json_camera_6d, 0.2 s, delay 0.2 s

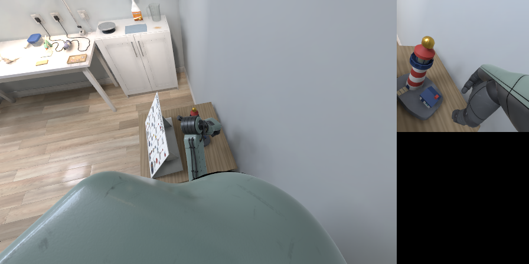R 53 15 795, 0 54 84, 73 -57 37, 30, tips 20 22 149, 20 91 150, 8 52 90, -14 49 80. Base. Head 35 58. Camera 1623, 0 -53 -85
{"arm": {"position": [0.053, 0.015, 0.795], "rotation": [-0.680, -0.620, 0.392, 0.733, -0.573, 0.366], "gripper": 0.030, "thumb": [0.020, 0.022, 0.149], "index": [0.020, 0.091, 0.150], "middle": [0.008, 0.052, 0.090], "ring": [-0.014, 0.049, 0.080]}, "base": [0.000, 0.000, 0.000], "head": [0.610, 1.011]}

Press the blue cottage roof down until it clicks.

{"done": true}
